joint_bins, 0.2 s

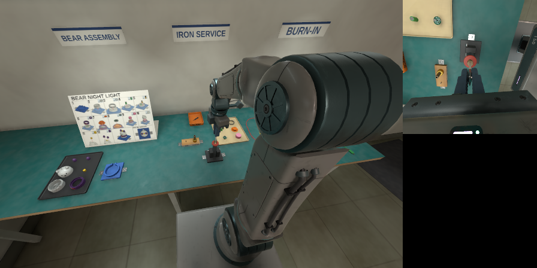R joints -2 2 -2 118 0 59 -100, 433 1 191, 0 0 -100, -98 -18 0, 8. Torso joints 429. Camera 3 138 642, 69 -10 -72, -15 -99 0

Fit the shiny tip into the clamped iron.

128 129 128 129 128 126 128 0 128
